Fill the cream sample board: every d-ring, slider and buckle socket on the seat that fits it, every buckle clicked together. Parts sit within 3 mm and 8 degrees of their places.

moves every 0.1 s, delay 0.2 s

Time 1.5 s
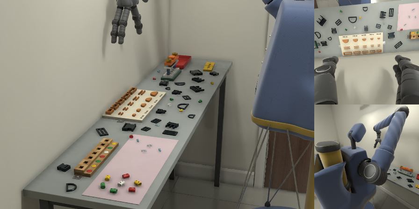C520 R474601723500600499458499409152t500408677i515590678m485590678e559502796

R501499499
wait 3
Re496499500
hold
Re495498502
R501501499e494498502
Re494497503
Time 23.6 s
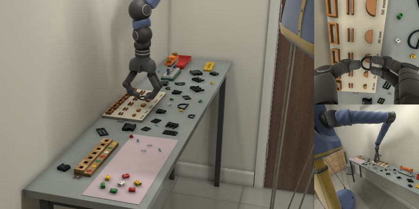C520 R487668723500600502596501473023t500476658i515521660m485521660e542500769

hold
hold
R502502499499500500500
R502506498498500501500
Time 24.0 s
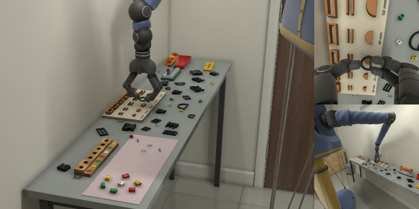C520 R487668723500600503596501473023t500476658i515521660m485521660e543502770

R502507498e507514504
R502508498499501501500e510517506
R503507499e507513504
R502505499e504510502
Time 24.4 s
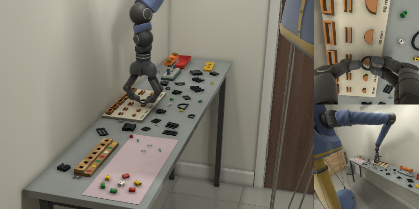C520 R488671723499600501596501473023t500476658i515521660m485521660e544505770

R501504499e503511501
R501504499e504509502
Re501507500
hold
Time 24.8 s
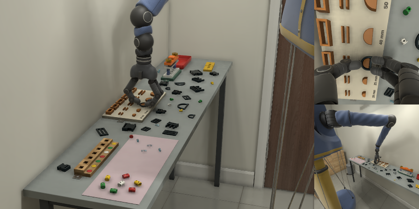C520 R488674723499600501596502472023t500475659i515521660m485521660e547510772

hold
hold
Rt500505497i500496499m500496499
Rt500502499i500499500m500499500
Rt500499500i500501500m500501500
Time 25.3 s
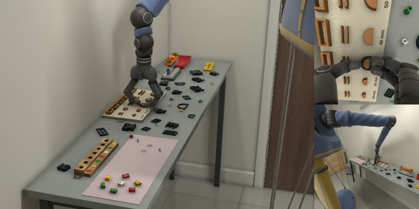C520 R488675723499600501596502472023t500475659i515521660m485521660e547511772

Rt500498500i500503500m500503500
Rt500496500i500504500m500504500
Ri500504500m500504500
Rt500499500i500503500m500503500
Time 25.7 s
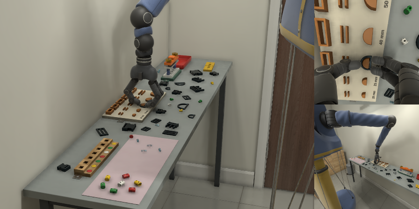C520 R488675722499600500596502472025t500474659i515522660m485522660e547511772

hold
R501497499
R501492499e507503504
R502485500e513505507
R509475501499501500500e525505513
